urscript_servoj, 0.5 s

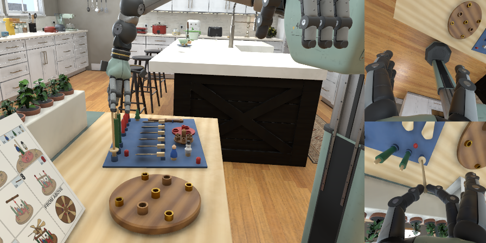R joints 106 40 -124 86 -54 9 36, 646 -270 217, 21 11 -97, -22 97 6, 2, tips 0 -11 144, 23 86 142, 0 9 146, -23 86 142. L joints 162 47 -139 121 -78 42 -122, 418 300 479, 0 0 -100, 0 -100 0, 126, tips 0 76 145, 23 -74 147, 0 -74 147, -23 -74 147. Torso joints 824. Base. Camera 683 680 493, -26 -90 -34, -96 27 3
servoj([1.8450, 0.6972, -2.1656, 1.5039, -0.9399, 0.1543, 0.6220]) # right
rq_move(251) # right
set_thumb([0.000, -0.011, 0.144]) # right
set_index([0.023, 0.086, 0.142]) # right
set_middle([0.000, 0.009, 0.146]) # right
set_ring([-0.023, 0.086, 0.142]) # right
servoj([2.8206, 0.8154, -2.4209, 2.1142, -1.3681, 0.7336, -2.1217]) # left
rq_move(0) # left
set_thumb([0.000, 0.076, 0.145]) # left
set_index([0.023, -0.074, 0.147]) # left
set_middle([0.000, -0.074, 0.147]) # left
set_ring([-0.023, -0.074, 0.147]) # left
set_torso([0.824])
set_base([0.000, 0.000, 0.0000])

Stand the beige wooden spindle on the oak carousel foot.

servoj([1.9330, 0.6212, -2.1217, 1.6371, -0.9964, 0.1838, 0.6489]) # right
rq_move(255) # right
set_thumb([0.000, 0.003, 0.138]) # right
set_index([0.023, 0.081, 0.144]) # right
set_middle([0.000, -0.012, 0.135]) # right
set_ring([-0.023, 0.081, 0.144]) # right
servoj([2.8183, 0.8154, -2.4215, 2.1137, -1.3666, 0.7318, -2.1215]) # left
set_base([0.000, 0.000, 0.0006])
